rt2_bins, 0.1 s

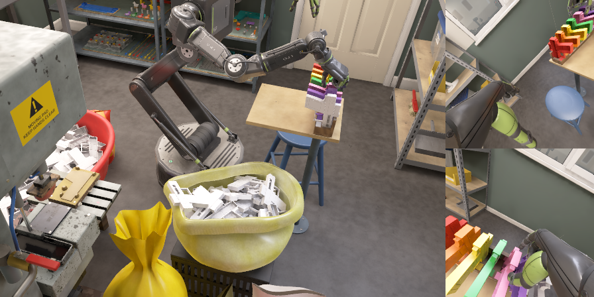R 666 -89 174, -6 22 -97, 98 22 -1, 37, tips 15 11 125, 15 82 125, 6 43 70, -10 41 62, -22 40 56. L 366 340 261, 0 0 -100, -100 0 0, 96, tips 15 12 123, 21 -106 124, 4 -106 125, -13 -107 122, -28 -104 102. Base. Camera 899 -1493 975, -34 68 -65, 88 48 4

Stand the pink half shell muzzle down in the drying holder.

0 127 127 133 128 128 128 160 128 128 128 128 128 128 128 128 128 128 128 129 128 128 129 128 128 128 128 128 128 0 128 128 128 128 128 128 128 128 128 128 128 128 128 128 128 128 128 128
